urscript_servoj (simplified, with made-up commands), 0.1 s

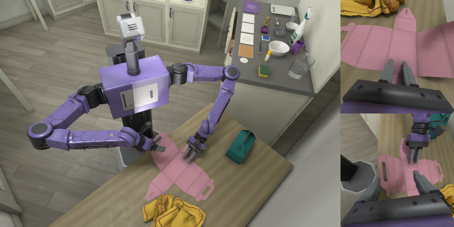R joints 108 50 76 128 98 52 -66, 374 0 957, -1 64 -77, 84 42 34, 85. L joints 94 75 65 127 85 33 -30, 449 149 840, 32 -64 -70, -90 -44 -1, 24. Torso joints 683. Base. Camera 867 -153 1916, -55 24 -80, 37 93 3
right: servoj([1.8860, 0.8667, 1.3211, 2.2396, 1.7120, 0.9068, -1.1550])
right: rq_move(25)
left: servoj([1.6341, 1.3076, 1.1376, 2.2079, 1.4836, 0.5731, -0.5255])
left: rq_move(189)
set_torso([0.683])
set_base([0.000, 0.000, 0.0000])

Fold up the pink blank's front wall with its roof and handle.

right: servoj([1.8633, 0.7432, 1.3620, 2.0513, 1.7769, 0.9485, -1.2422])
right: rq_move(26)
left: servoj([1.6301, 1.2989, 1.1330, 2.2005, 1.4793, 0.5745, -0.5219])
set_base([0.000, 0.000, 0.0003])
